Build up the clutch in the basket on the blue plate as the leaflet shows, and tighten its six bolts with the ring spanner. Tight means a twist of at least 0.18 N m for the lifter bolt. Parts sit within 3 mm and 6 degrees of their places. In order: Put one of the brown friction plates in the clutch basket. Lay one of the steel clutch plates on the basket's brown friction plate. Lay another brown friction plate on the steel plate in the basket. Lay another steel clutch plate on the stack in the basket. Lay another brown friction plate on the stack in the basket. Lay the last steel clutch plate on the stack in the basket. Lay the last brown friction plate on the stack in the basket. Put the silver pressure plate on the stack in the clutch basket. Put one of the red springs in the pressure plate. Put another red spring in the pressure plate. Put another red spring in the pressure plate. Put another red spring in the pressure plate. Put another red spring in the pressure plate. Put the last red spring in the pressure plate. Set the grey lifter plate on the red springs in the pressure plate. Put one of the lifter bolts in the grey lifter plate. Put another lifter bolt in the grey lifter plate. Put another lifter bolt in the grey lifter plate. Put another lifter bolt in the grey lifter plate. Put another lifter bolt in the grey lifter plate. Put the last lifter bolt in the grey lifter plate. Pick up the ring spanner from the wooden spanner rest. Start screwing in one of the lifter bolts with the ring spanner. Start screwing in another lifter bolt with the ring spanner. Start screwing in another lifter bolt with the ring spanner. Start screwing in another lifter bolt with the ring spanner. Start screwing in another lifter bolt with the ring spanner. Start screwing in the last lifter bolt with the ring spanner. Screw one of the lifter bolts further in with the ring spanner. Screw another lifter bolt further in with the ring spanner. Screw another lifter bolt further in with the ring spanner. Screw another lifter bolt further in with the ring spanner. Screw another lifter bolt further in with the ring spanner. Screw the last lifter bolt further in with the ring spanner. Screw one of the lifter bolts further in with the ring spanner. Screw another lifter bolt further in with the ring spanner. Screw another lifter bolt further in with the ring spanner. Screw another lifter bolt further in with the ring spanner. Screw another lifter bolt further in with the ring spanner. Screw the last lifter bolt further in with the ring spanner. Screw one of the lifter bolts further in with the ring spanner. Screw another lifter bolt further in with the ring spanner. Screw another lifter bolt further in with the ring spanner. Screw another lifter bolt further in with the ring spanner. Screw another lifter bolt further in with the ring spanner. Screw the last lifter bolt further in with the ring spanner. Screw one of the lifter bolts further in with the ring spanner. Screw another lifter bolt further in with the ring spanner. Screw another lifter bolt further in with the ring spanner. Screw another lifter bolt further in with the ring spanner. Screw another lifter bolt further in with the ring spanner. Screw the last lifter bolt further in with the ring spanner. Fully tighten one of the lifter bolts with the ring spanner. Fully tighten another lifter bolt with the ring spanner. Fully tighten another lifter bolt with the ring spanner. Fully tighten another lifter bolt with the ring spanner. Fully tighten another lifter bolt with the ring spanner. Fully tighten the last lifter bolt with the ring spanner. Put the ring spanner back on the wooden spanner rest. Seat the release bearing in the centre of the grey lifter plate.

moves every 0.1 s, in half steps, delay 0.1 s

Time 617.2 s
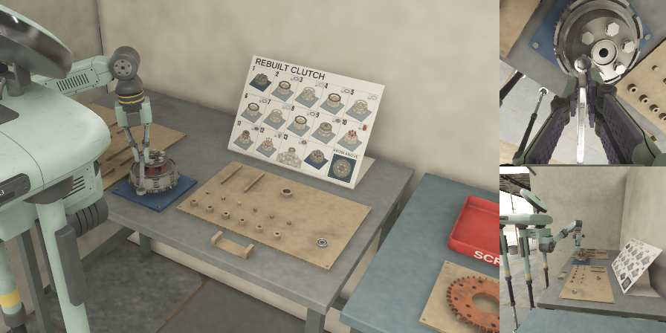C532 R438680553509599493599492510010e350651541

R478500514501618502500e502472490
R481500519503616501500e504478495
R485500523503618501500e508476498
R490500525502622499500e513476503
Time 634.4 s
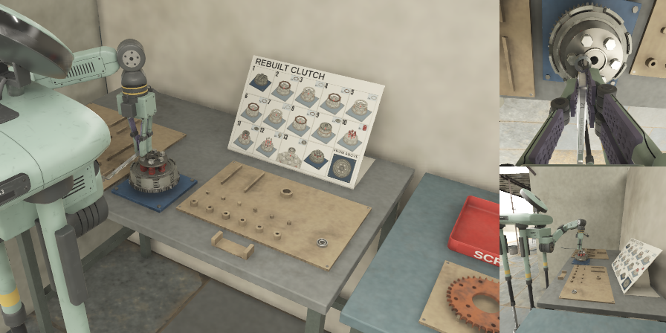C532 R438678559506599491596492473010e352638537

R515498508497384504500e505500504
R518498513497384511500e519504524
R521500519491382514500e531500534
R521500523489384513500e533492530
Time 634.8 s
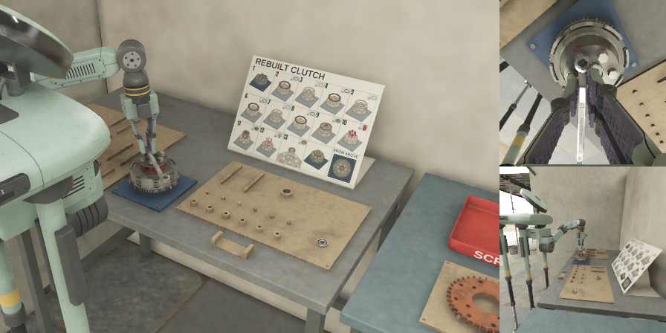C532 R442678561507600495585496552010e352639538

R516500523486398512500e527494527
R510502520487420509500e522498520
R505506513489452505500
R500506504
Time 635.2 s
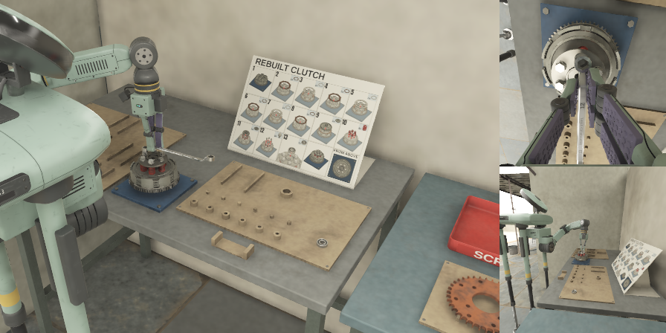C532 R445679565504599490536508593010e358638543

R498504496500496500500
R497502490504500498500
R497502490514500493500e478518489
R497502490528500488500e464526478
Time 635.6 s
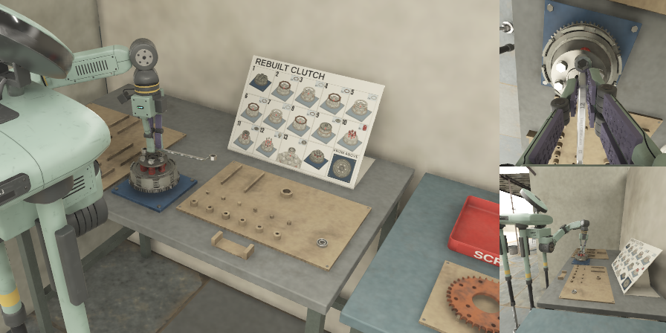C532 R444680565505599491532507595010e358637543

R498502492526500489500
R500500496512500494500
hold
hold
